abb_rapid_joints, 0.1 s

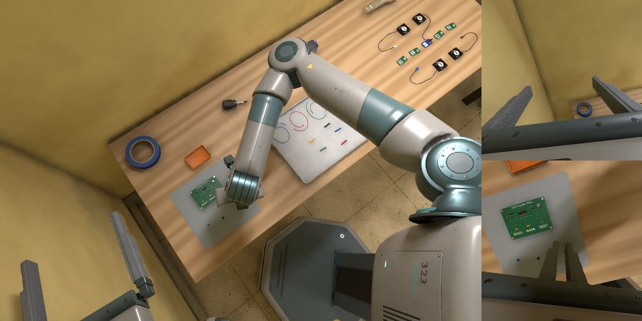R joints 65 44 -91 126 -118 89 152, 460 -204 41, 5 -6 -100, -93 -36 -3, 14. L joints 56 -11 -1 115 37 -105 169, 687 -16 509, 61 -72 -32, -77 -64 -1, 128. Torso joints 760. Camera 449 -44 997, 2 -29 -96, -99 -15 3
T_ROB_R: MoveAbsJ [65.4,44.4,-90.6,125.9,-118.3,88.9,151.6], vmax, fine, tool0;
T_ROB_R: g_MoveTo 14.4;
T_ROB_L: MoveAbsJ [56.0,-11.3,-0.8,114.8,36.5,-105.1,169.0], vmax, fine, tool0;
T_ROB_L: g_MoveTo 128.0;
Set_torso [759.6];

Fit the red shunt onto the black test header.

T_ROB_R: MoveAbsJ [63.5,45.9,-89.5,125.0,-115.8,85.7,152.5], vmax, fine, tool0;
T_ROB_L: MoveAbsJ [56.1,-11.2,-0.8,114.7,36.5,-105.1,169.0], vmax, fine, tool0;
